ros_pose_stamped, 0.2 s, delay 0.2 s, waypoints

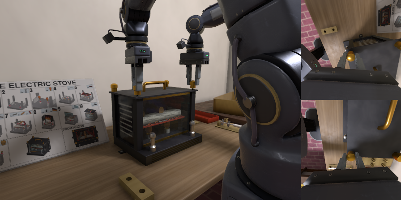R 461 -110 252, 0 0 -100, 99 13 0, 26. L 464 172 252, 0 0 -100, 96 -29 0, 26. Base. Camera -1 492 311, 77 -62 -18, -63 -78 -1
right_pose: {position: {x: 0.4613, y: -0.1100, z: 0.2523}, orientation: {x: -0.659, y: -0.752, z: -0.002, w: 0.000}}
right_gripper: {position: 0.0263}
left_pose: {position: {x: 0.4638, y: 0.1725, z: 0.2524}, orientation: {x: 0.803, y: 0.596, z: 0.002, w: 0.002}}
left_gripper: {position: 0.0263}
base: {forward: 0.0000, left: 0.0000, turn_left: 0.000}

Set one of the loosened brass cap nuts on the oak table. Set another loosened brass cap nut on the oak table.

right_pose: {position: {x: 0.4599, y: -0.1104, z: 0.2652}, orientation: {x: -0.658, y: -0.753, z: -0.002, w: 0.000}}
right_gripper: {position: 0.0003}
left_pose: {position: {x: 0.4630, y: 0.1720, z: 0.2646}, orientation: {x: 0.803, y: 0.596, z: -0.001, w: 0.003}}
left_gripper: {position: 0.0000}
base: {forward: -0.0002, left: -0.0003, turn_left: 0.000}
